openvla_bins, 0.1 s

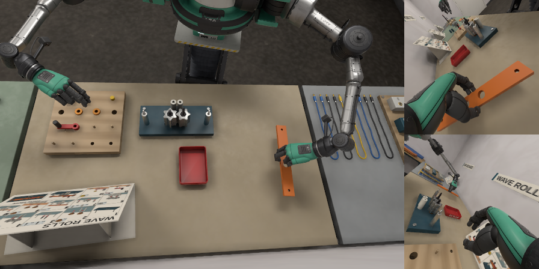R -401 -112 783, 37 57 74, 81 19 -56, 30, tips 15 24 124, 24 70 126, 6 69 126, -10 41 66, -21 39 59. L 324 91 920, -12 44 89, 99 7 9, 34, tips 14 -20 124, 24 -69 126, 6 -69 125, -10 -41 57, -22 -41 52. Base. Camera 924, 9 -40 -91

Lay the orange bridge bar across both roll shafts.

128 128 128 128 128 128 81 128 128 128 128 128 128 128 128 128 128 128 128 128 128 128 114 118 121 126 134 141 52 128 128 128 128 128 128 128 128 128 128 127 127 128 128 128 128 128 128
